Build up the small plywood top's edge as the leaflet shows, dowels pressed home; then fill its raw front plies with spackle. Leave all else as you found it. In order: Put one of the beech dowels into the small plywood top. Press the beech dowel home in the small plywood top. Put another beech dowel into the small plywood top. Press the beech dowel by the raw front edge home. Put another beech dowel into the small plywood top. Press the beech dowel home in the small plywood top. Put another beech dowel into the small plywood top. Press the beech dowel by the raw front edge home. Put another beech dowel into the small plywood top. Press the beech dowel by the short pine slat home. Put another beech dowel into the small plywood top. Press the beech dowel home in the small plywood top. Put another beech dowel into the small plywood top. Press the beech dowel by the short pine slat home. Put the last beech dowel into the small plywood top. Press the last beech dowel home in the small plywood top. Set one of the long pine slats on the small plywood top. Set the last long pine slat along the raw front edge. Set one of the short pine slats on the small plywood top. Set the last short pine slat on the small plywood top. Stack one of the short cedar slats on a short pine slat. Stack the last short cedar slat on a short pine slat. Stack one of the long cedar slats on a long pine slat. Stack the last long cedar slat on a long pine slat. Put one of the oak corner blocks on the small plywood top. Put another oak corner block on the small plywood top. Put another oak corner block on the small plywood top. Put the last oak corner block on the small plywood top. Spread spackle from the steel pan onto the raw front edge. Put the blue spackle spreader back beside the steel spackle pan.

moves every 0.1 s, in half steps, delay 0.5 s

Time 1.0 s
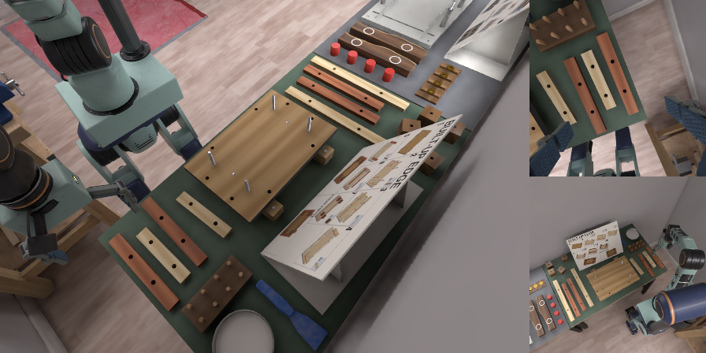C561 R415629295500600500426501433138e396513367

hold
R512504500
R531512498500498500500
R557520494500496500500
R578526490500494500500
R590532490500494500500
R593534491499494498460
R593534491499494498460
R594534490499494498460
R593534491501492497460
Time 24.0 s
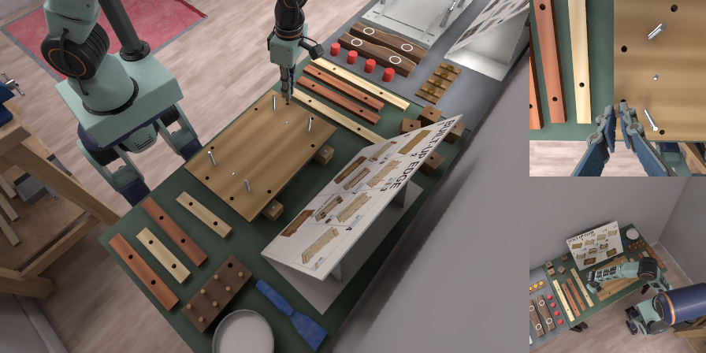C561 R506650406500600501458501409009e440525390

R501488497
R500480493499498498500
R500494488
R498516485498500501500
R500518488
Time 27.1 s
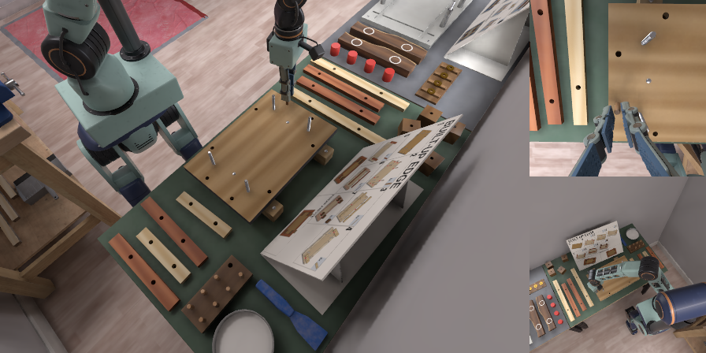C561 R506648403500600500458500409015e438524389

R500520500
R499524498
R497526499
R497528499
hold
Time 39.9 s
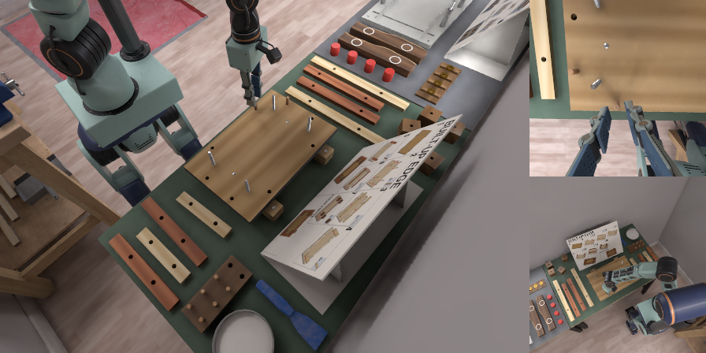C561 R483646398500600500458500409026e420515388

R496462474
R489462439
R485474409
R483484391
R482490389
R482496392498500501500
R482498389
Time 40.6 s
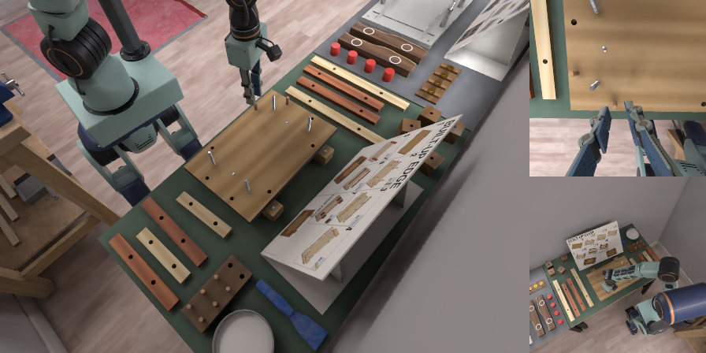C561 R482642396500600500458501409026e417514388

R482498389
R482498389
R482500389
R482500389
R483498391
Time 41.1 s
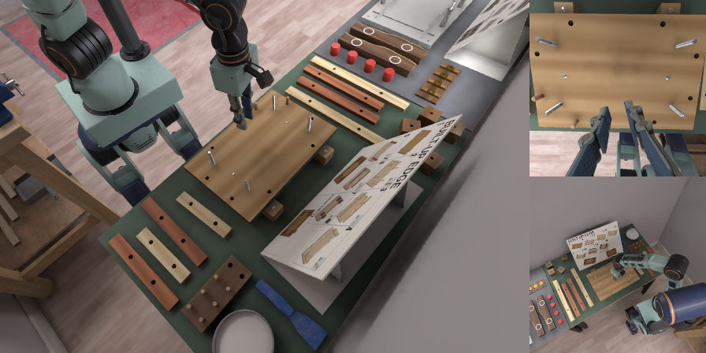C561 R478637369501600501458501409026e411513383

R483498391
R482498389
R482500389
R482502392
R482506389
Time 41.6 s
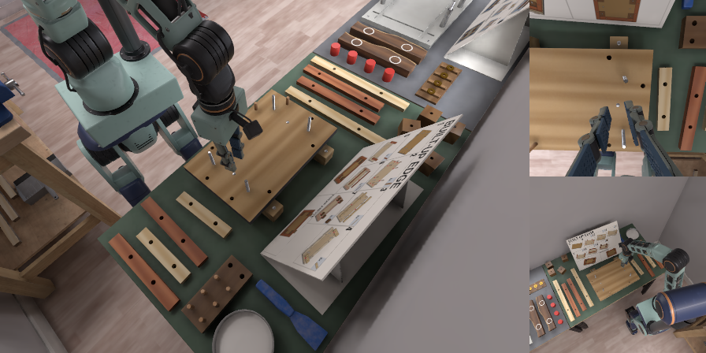C561 R474637338500600501458501409026e413515374

R483516391
R485530397
R487554412
R487572428
R493572457
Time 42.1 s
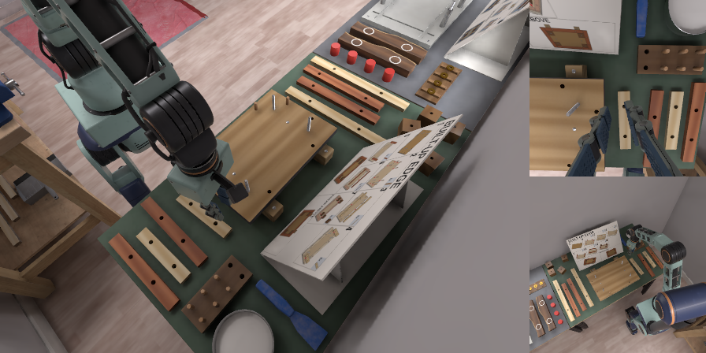C561 R469637309500600501458501409026e417520360

R499558482
R501534497
hold
hold
hold
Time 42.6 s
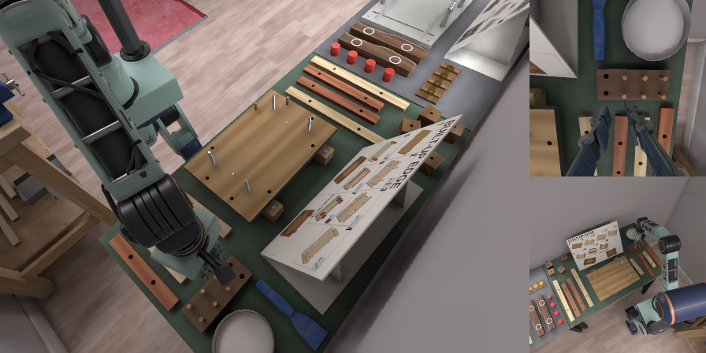C561 R465648283500600501459501409026e422532343

R500514500
R500530500
R500532500
R500524500
R500516500
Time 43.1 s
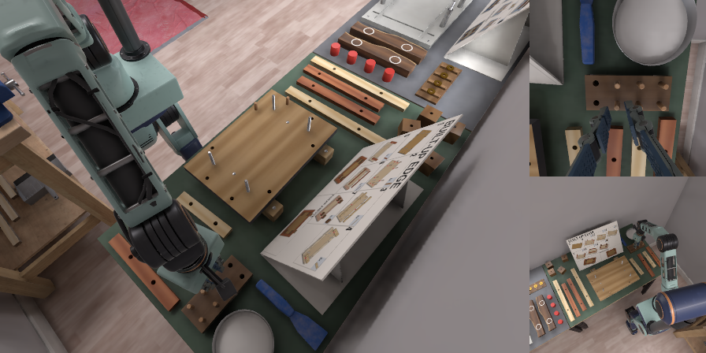C561 R465656280500600500458500409026e423535339

R500510500
hold
hold
R500500500500500500474
hold
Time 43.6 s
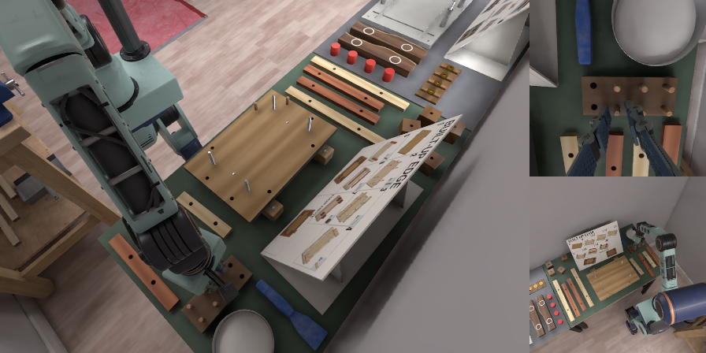C561 R465662280500600500458500409026e425538337

hold
hold
hold
hold
hold
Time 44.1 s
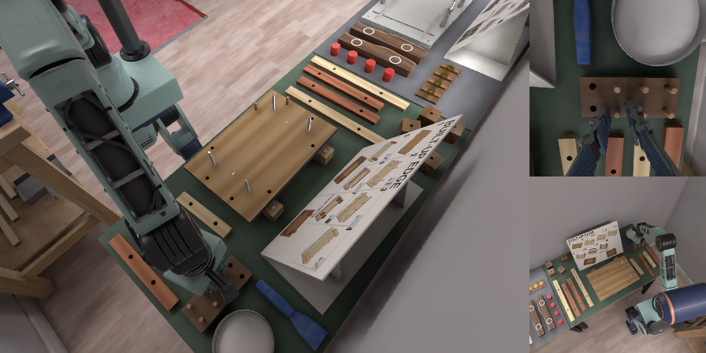C561 R465663280500600500458500409024e425538336

hold
R500476500
R503450505
R514430524
R531428547
R547440567
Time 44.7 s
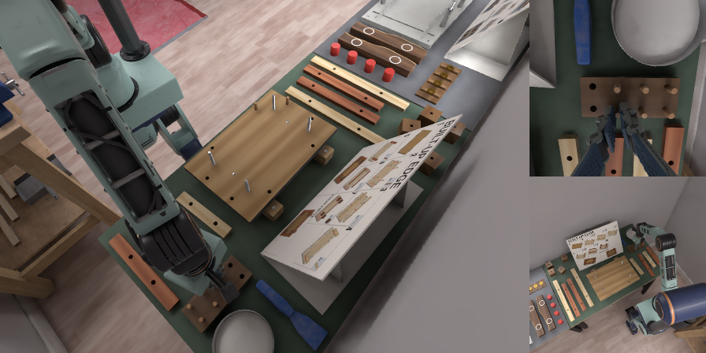C561 R465663280500600500458500409009e425539336

R556460581
R562478587
R563486588
R562492591
R562494591
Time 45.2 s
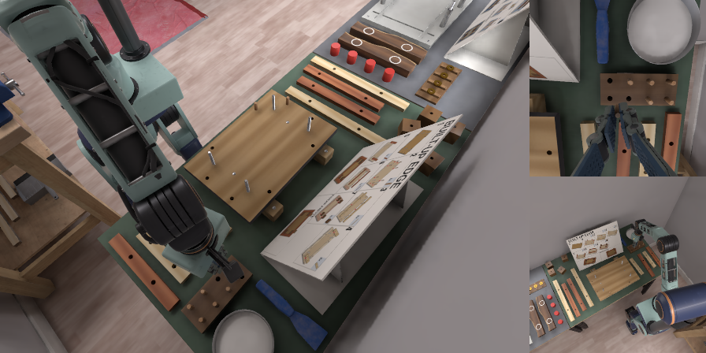C561 R469648287501600500458500409009e423531344

R564494590
R563494588
R564494590
R563494588
R564494590
